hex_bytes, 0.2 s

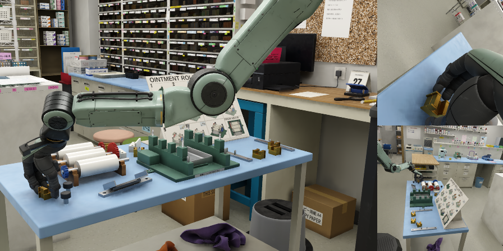R -361 398 980, 13 98 16, -77 0 64, 41, tips 19 26 148, 31 86 150, 8 86 150, -14 48 80. Base. Camera 420, 0 22 98, 100 -2 0

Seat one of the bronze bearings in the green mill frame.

800800800800800800B7C8008308008007E08008007CD800800800800800800800
